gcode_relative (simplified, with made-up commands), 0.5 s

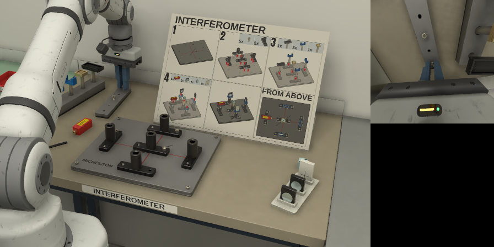R 764 84 31, 0 0 -100, 17 99 0, 9. Base. Camera -489 -426 670, 84 21 -50, 25 -97 1

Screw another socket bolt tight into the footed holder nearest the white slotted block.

G91 G1 X-0.7 Y-1.8 Z23.9 A0.0 B0.1 C0.5 S0.0
